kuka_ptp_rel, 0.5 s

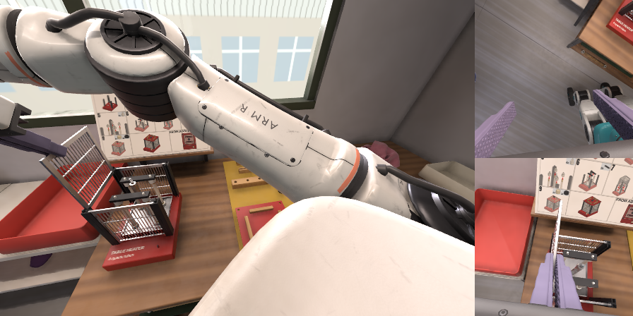R joints 117 -12 -109 42 90 -94 89, 636 -38 385, 45 -39 -81, -66 -75 0, 4. L joints 155 52 -122 91 127 -112 35, 379 330 474, 0 0 -100, 0 -100 0, 128. Torso joints 386. Base. Head -51 37. Camera 125 -67 590, 50 -62 -60, -78 -63 0

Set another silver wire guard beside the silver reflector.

R: PTP_REL {A1 -4.91, A2 2.15, A3 -2.91, A4 8.14, A5 -2.26, A6 4.84, A7 8.01}
R: GRIP(0.3)
L: PTP_REL {A1 0.04, A2 0.08, A3 -0.01, A4 0.08, A5 -0.02, A6 0.00, A7 0.01}
